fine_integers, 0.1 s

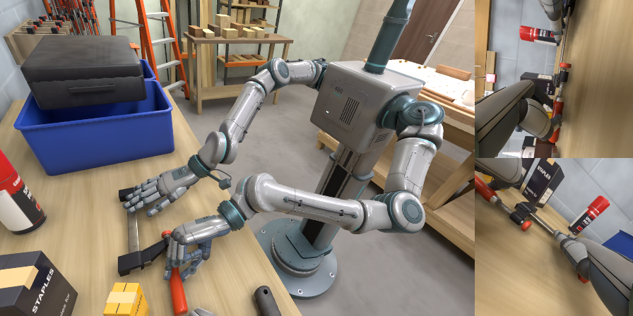R 756 62 -23, 24 -1 -97, 97 -4 24, 26, tips 55 104 75, 27 141 91, 4 149 98, -18 142 92, -40 121 80. L 776 258 17, 50 51 -70, -85 42 -30, 0, tips 17 -39 119, 15 -69 123, 7 -33 74, -8 -28 67, -17 -31 58. Camera 802 468 470, -40 -68 -61, -89 44 9
75580,6216,-2311,21384,20511,2498,2649,5504,10385,7451,2695,14121,9107,418,14947,9756,-1766,14240,9176,-3968,12097,8033,77645,25800,1733,-13605,19127,1786,0,1737,-3943,11946,1499,-6908,12279,668,-3268,7381,-800,-2821,6709,-1689,-3059,5800

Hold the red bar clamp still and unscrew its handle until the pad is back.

75457,6210,-2805,21530,20660,2277,2258,5515,10385,7442,2687,14101,9065,416,14118,10600,-1767,14251,9192,-3963,12074,7993,77921,25855,1696,-13740,20173,2809,0,2038,-6889,10199,2181,-2942,10724,664,-3195,7096,-802,-2843,6406,-1654,-3057,5808
